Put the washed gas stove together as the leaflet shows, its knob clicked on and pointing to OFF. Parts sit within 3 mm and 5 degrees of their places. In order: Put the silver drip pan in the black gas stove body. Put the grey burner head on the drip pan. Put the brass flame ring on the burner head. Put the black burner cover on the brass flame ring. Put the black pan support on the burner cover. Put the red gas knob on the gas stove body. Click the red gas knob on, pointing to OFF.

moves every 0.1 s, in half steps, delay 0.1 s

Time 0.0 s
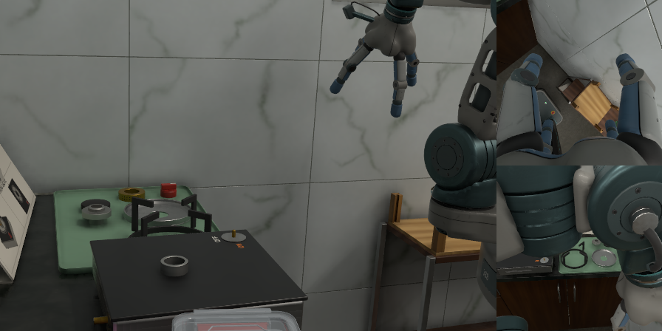C515 R569542596489589545593492537161t500407658i593500658m500593658r407500658e608498504

hold
B505500500
B517500500
B532500500
B544500500
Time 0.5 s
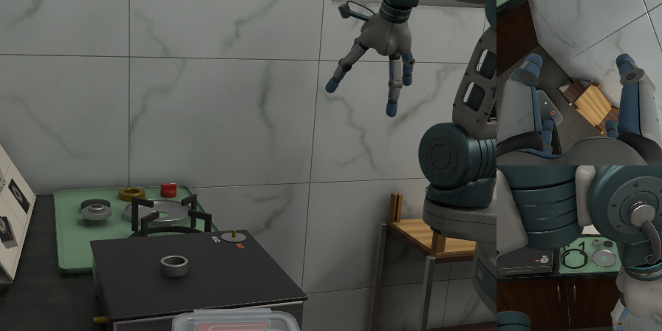C515 R562542595489589545593493537161t500407658i593500658m500593658r407500658e600498503

B552500499
B554500499
B550500499
B541500500
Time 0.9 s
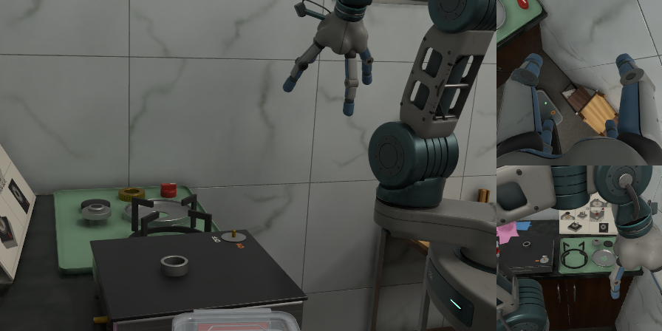C515 R539542593489589545593492537161t500407658i593500658m500593658r407500658e578498501

B529500500
B513500500
hold
hold
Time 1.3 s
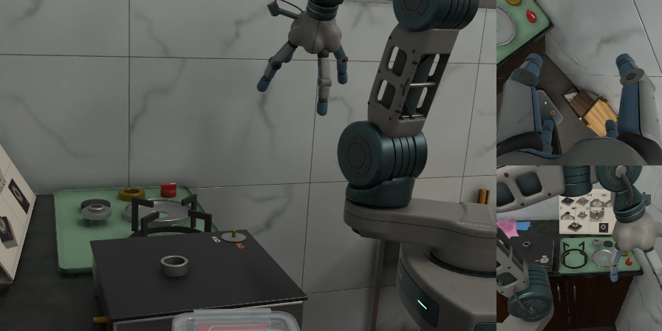C515 R532542592489589545593492537161t500407658i593500658m500593658r407500658e570498500

hold
hold
hold
Rt500504500m500501499r498500498
